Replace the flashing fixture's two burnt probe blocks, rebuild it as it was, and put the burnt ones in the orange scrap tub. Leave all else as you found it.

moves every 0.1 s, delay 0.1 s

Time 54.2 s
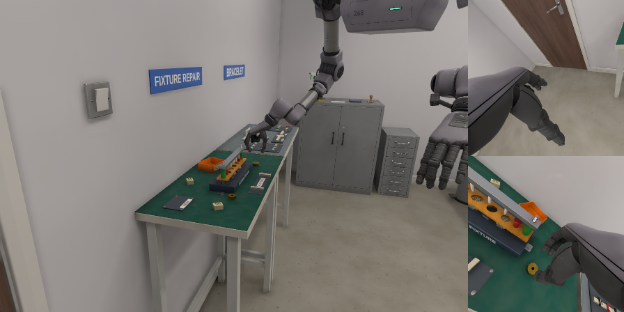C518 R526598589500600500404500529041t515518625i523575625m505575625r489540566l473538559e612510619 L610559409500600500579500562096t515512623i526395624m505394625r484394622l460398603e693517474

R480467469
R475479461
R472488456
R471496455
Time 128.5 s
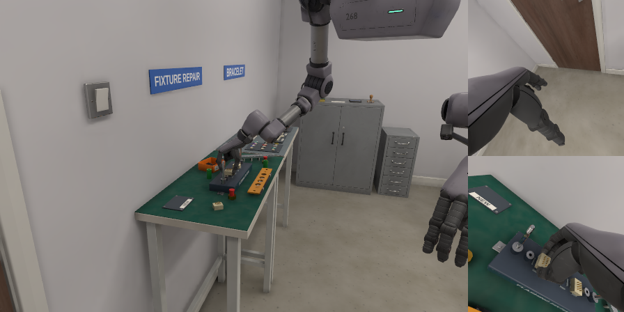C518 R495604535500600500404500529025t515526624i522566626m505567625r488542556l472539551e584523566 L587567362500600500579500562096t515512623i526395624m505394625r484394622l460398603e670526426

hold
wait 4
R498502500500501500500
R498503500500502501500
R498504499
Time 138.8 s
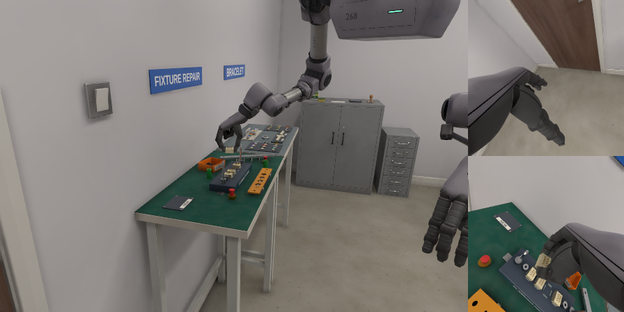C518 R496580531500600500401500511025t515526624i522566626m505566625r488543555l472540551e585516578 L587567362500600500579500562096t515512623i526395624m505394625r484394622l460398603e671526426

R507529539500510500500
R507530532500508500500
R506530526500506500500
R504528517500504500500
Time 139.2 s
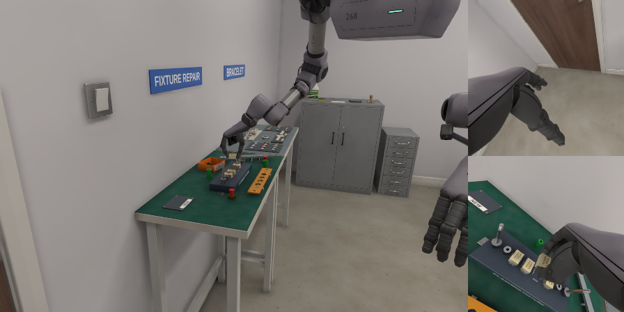C518 R500592548500600500403500525025t515526624i522566626m505566625r488543555l472540551e584509585 L587567362500600500579500562096t515512623i526395624m505394625r484394622l460398603e671526426

R502525510501503500500
R500518504
R500511501
R500504500
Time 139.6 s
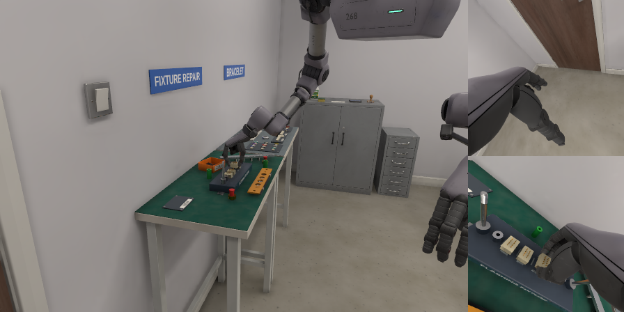C518 R501603553500600500404500529025t515526624i522566626m505566625r488543555l472540551e584512582 L587567362500600500579500562096t515512623i526395624m505394625r484394622l460398603e670526426

hold
hold
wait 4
R499502500499501501500
R498504500498502501500
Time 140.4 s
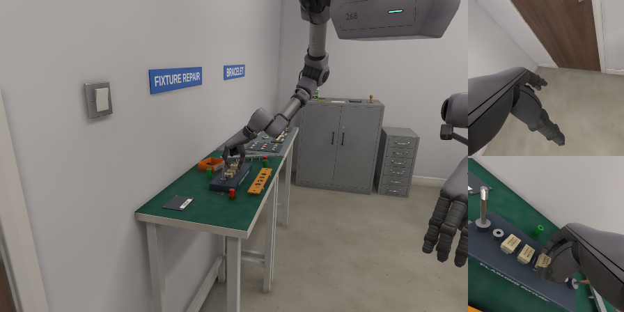C518 R501604553500600500404500529025t515526624i522566626m505566625r488543555l472540551e584513581 L587567362500600500579500562096t515512623i526395624m505394625r484394622l460398603e670526426

R498505500
R499505500
R501503499500501500500
R501502499
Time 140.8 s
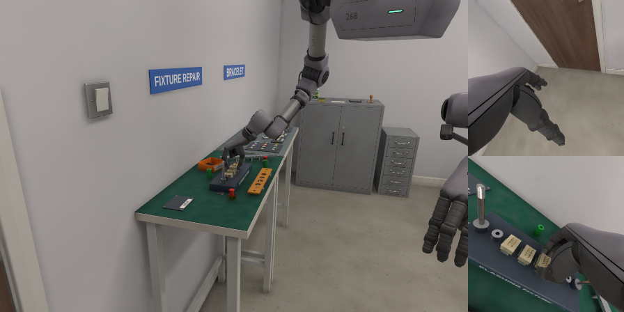C518 R500606553499600499405500531025t515526624i522566626m505566625r488543555l472540551e584514580 L587567362500600500579500562096t515512623i526395624m505394625r484394622l460398603e670526426

R501501500
R500500501
R500500502
R499501501
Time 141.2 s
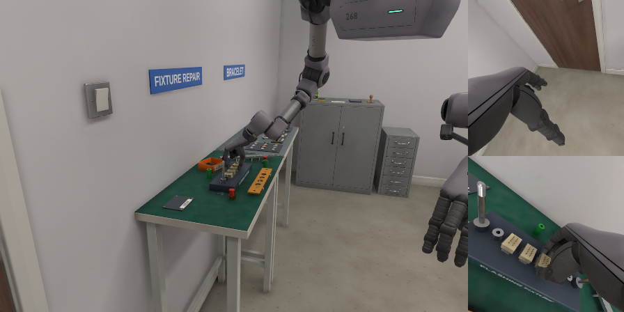C518 R500607553499600499405500531025t515526624i522566626m505566625r488543555l472540551e584514580 L587567362500600500579500562096t515512623i526395624m505394625r484394622l460398603e670526426

hold
R499500500
hold
R499501499
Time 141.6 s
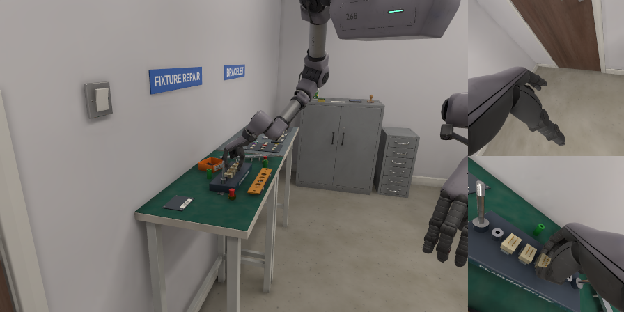C518 R500607553500600499405500531025t515526624i522566626m505566625r488543555l472540551e584514580 L587567362500600500579500562096t515512623i526395624m505394625r484394622l460398603e670526426

R500501499
R500501500
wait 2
Rt500508498i500496499m500497499
Rt500499500i500499500m500499500
Ri500501500m500501500
R501501500
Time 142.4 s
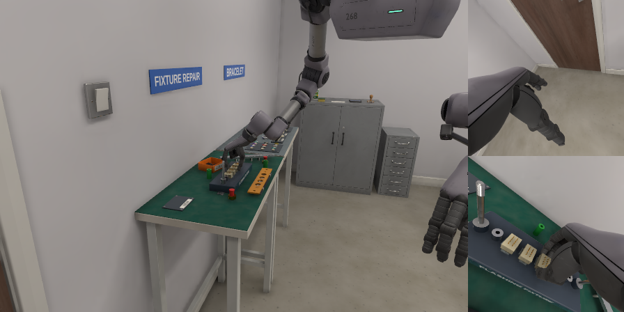C518 R500607553499600499405500531027t515524624i522566626m505566625r488543555l472540551e584515579 L587567362500600500579500562096t515512623i526395624m505394625r484394622l460398603e670526426

Rt500501500i500502500m500502500
Rt500499500m500502500
Rt500495500i501505500m500506500r500500501
Rt500491500i501510500m500509500r500498505l500499504
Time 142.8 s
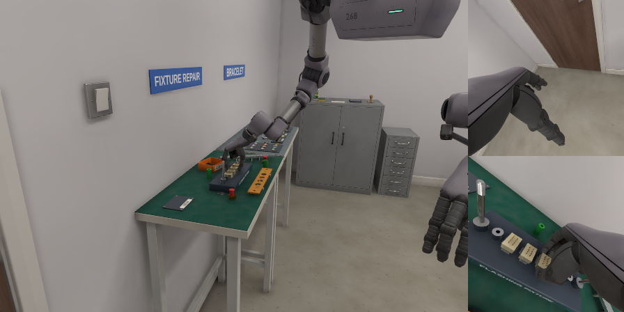C518 R500607553499600499405500531030t515523624i522568626m505568625r488543555l472540551e584515579 L587567362500600500579500562096t515512623i526395624m505394625r484394622l460398603e670526426

Rt500490500i501512500m500511500r500499505
Rt500491500i501510499m500510500r500499505l500499505
Rt500495500r500499505l500499505
Rt500498500i500503500r500499505
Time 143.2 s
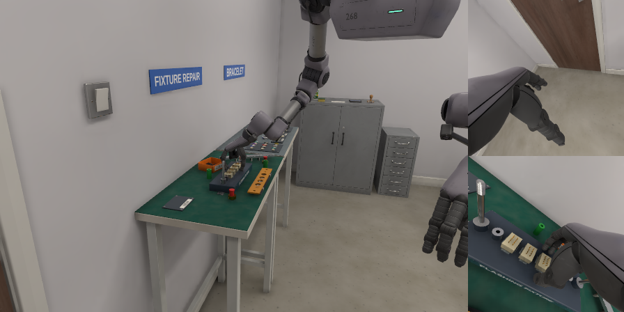C518 R500607553499600499405500531054t515512624i524581625m505581625r488542561l473539556e584515579 L587567362500600500579500562096t515512623i526395624m505394625r484394622l460398603e670526426

Rr500499504l500499503
hold
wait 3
R500499500
R500496500
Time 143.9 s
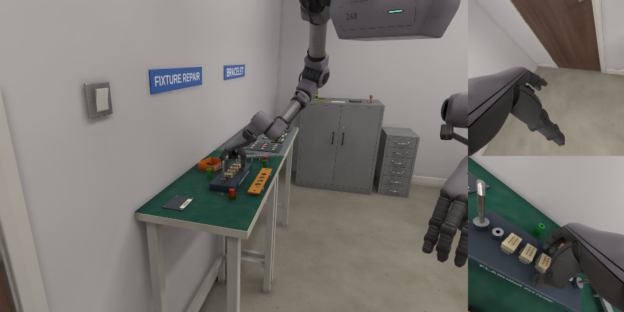C518 R500607553499600499405500531057t515511624i524583626m505582625r489540566l473538559e584515579 L587567362500600500579500562096t515512623i526395624m505394625r484394622l460398603e670526426

R500492500
R503487499
R508482496
R516484492500499500500
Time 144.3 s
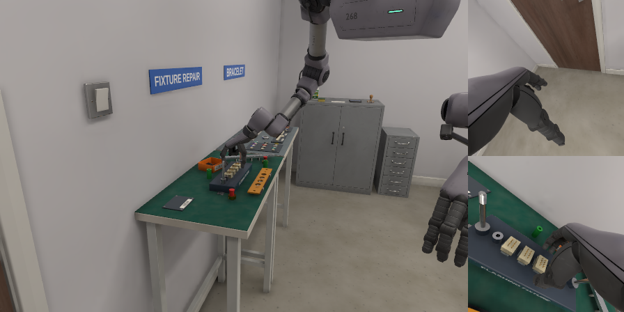C518 R501602553499600499405500531057t515511624i524583626m505583625r489540566l473538559e585513581 L587567362500600500579500562096t515512623i526395624m505394625r484394622l460398603e670526426

R525491488
R533498484
R539500481500499499500
R538503481
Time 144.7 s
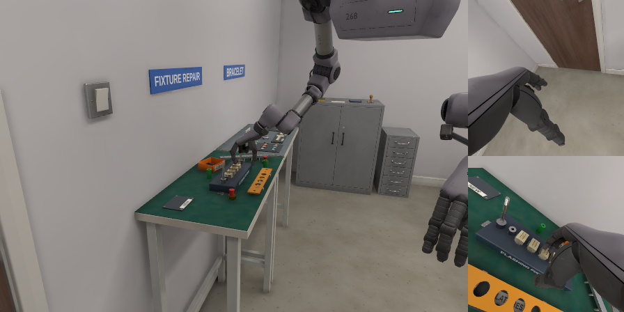C518 R513599547499600499405500530057t515511624i524583626m505583625r489540566l473538559e595511579 L587567362500600500579500562096t515512623i526395624m505394625r484394622l460398603e670526426

R534508483501499500500
R525511487
R516511492
R509509496
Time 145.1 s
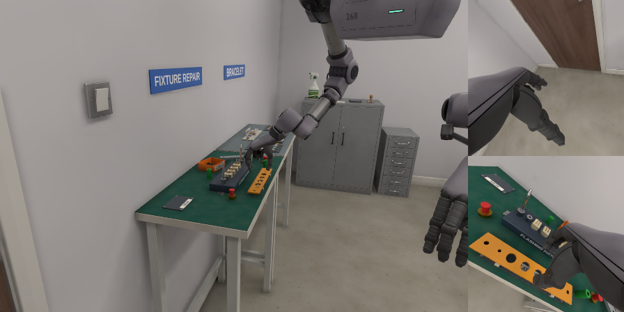C518 R526602540500600500404499529057t515511624i524583626m505583625r489540566l473538559e609511569 L587567362500600500579500562096t515512623i526395624m505394625r484394622l460398603e670526426

hold
hold
hold
hold
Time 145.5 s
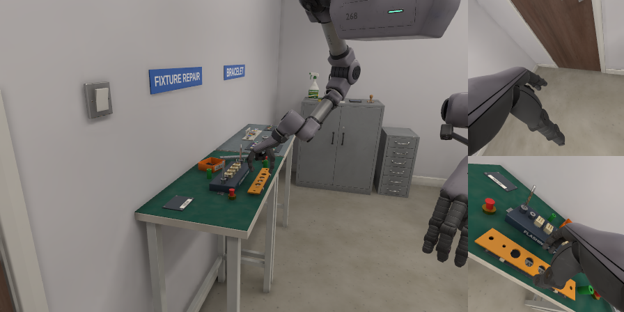C518 R528604539500600500404500529057t515511624i524583626m505583625r489540566l473538559e610511567 L587567362500600500579500562096t515512623i526395624m505394625r484394622l460398603e670526426

hold
R500504500
R499509500500500499500
R499516499
R499521499
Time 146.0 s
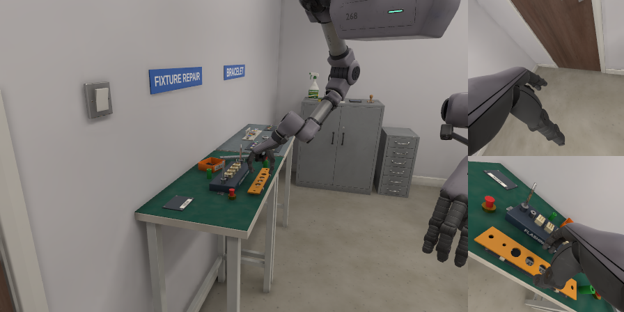C518 R528606539500600500404500529057t515511624i524583626m505583625r489540566l473538559e609512566 L587567362500600500579500562096t515512623i526395624m505394625r484394622l460398603e670526426

R500518500
R500512500
R500506500
hold
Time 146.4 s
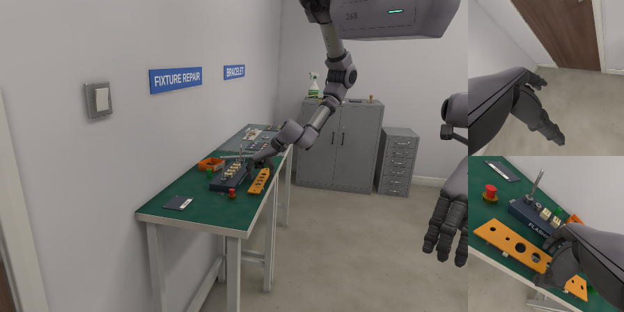C518 R527613539501600500404501529057t515511624i524583626m505583625r489540566l473538559e606515564 L587567362500600500579500562096t515512623i526395624m505394625r484394622l460398603e670526426

hold
Rt500502500i500498500m500499500
Rt500506500i500495500m500495500
Rt500509500i499492500m500492500
Rt500511500i499490500m500490500
Rt500502500i500499500m500499500
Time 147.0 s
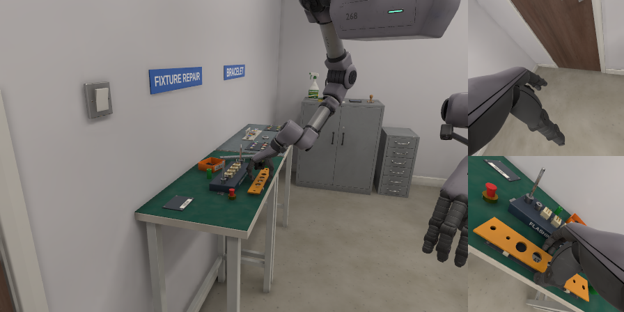C518 R527614539501600500404501529047t515516624i523578626m505578625r489540566l473538559e606515564 L587567362500600500579500562096t515512623i526395624m505394625r484394622l460398603e670526426

Rt501510498i500495499m500496499r500500499l500500499
Rt502521495i499491498m500492497r500500497l500500497
Rt502527492i499486497m500487496
R500499500t502525493r500500497
